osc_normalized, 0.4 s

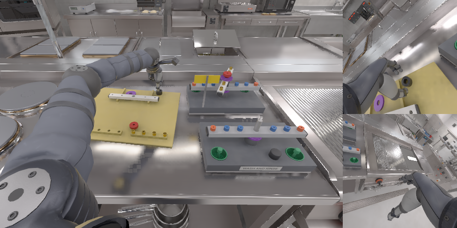R 458 -328 350, 0 0 -100, 100 0 0, 96, tips 15 -12 123, 21 106 124, 4 106 125, -13 107 122, -28 104 102. L 647 617 55, -1 0 -100, -76 -65 1, 49, tips 15 -14 124, 24 -79 126, 6 -79 126, -10 -40 66, -21 -39 60. Base. Head 41 39. Camera 115 57 499, 58 51 -64, 66 -75 0

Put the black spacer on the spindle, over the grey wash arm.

[0.000, 0.000, 0.000, 0.000, 0.000, 0.000, -1.00, 0.000, 0.000, 0.000, 0.000, 0.000, 0.000, 0.000, 0.000, 0.000, 0.000, 0.000, 0.000, 0.000, 0.000, 0.000, 0.002, 0.006, -0.009, 0.000, 0.000, 0.000, -0.03, 0.000, 0.000, 0.000, 0.000, 0.000, 0.000, 0.000, 0.000, 0.000, 0.000, 0.000, 0.000, 0.000, 0.000, 0.000, 0.000, 0.000, 0.000, 0.000, 0.000]
